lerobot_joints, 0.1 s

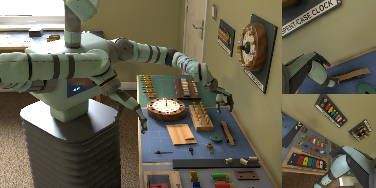R joints 118 76 -91 127 -125 77 -129, 468 -148 276, 1 0 -100, 99 17 1, 81, tips 13 -10 103, 18 89 104, 3 90 105. L joints 30 72 -21 111 67 -97 128, 530 413 110, 25 -17 -95, -57 -82 0, 27, tips 13 -12 105, 13 -67 106, 6 -36 63. Torso joints 224. Base. Camera 1002 -752 753, -57 70 -42, 78 63 -1
{"right_j1.pos": 118.2, "right_j2.pos": 76.1, "right_j3.pos": -91.0, "right_j4.pos": 127.2, "right_j5.pos": -124.6, "right_j6.pos": 77.3, "right_j7.pos": -129.1, "right_grip.pos": 100, "right_thumb_x.pos": 12.6, "right_thumb_y.pos": -10.3, "right_thumb_z.pos": 103.3, "right_index_x.pos": 17.8, "right_index_y.pos": 89.0, "right_index_z.pos": 104.3, "right_middle_x.pos": 3.4, "right_middle_y.pos": 89.6, "right_middle_z.pos": 105.3, "left_j1.pos": 30.4, "left_j2.pos": 72.2, "left_j3.pos": -21.5, "left_j4.pos": 110.8, "left_j5.pos": 66.5, "left_j6.pos": -96.7, "left_j7.pos": 127.6, "left_grip.pos": 33, "left_thumb_x.pos": 12.7, "left_thumb_y.pos": -12.0, "left_thumb_z.pos": 104.7, "left_index_x.pos": 12.6, "left_index_y.pos": -66.7, "left_index_z.pos": 105.6, "left_middle_x.pos": 5.6, "left_middle_y.pos": -36.3, "left_middle_z.pos": 62.5, "t1.pos": 223.6, "forward.pos": 0.0, "left.pos": 0.0, "turn_left.pos": 0.0}

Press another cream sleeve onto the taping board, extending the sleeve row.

{"right_j1.pos": 118.2, "right_j2.pos": 76.2, "right_j3.pos": -91.0, "right_j4.pos": 127.3, "right_j5.pos": -124.6, "right_j6.pos": 77.2, "right_j7.pos": -129.1, "right_grip.pos": 100, "right_thumb_x.pos": 12.6, "right_thumb_y.pos": -10.3, "right_thumb_z.pos": 103.3, "right_index_x.pos": 17.8, "right_index_y.pos": 89.0, "right_index_z.pos": 104.3, "right_middle_x.pos": 3.4, "right_middle_y.pos": 89.6, "right_middle_z.pos": 105.3, "left_j1.pos": 41.6, "left_j2.pos": 62.0, "left_j3.pos": -28.3, "left_j4.pos": 106.7, "left_j5.pos": 66.4, "left_j6.pos": -108.5, "left_j7.pos": 135.2, "left_grip.pos": 33, "left_thumb_x.pos": 12.7, "left_thumb_y.pos": -11.2, "left_thumb_z.pos": 104.8, "left_index_x.pos": 12.6, "left_index_y.pos": -66.7, "left_index_z.pos": 105.6, "left_middle_x.pos": 5.6, "left_middle_y.pos": -36.4, "left_middle_z.pos": 61.8, "t1.pos": 223.6, "forward.pos": 0.0, "left.pos": 0.0, "turn_left.pos": 0.0}
